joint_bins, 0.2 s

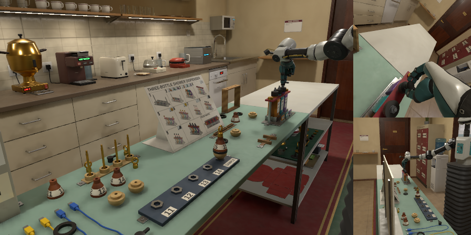R joints 39 46 35 1 -68 66, 388 -767 201, 0 0 -100, -7 -100 0, 20, tips 15 28 125, 24 63 126, 6 64 125, -10 41 61, -22 40 55. Torso joints 459. Base. Camera 348 835 459, 39 -87 -29, -92 -40 -3

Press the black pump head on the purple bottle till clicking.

128 128 128 128 128 128 61 127 125 129 128 131 129 128 131 128 128 128 128 128 128 128 128 128 128 128
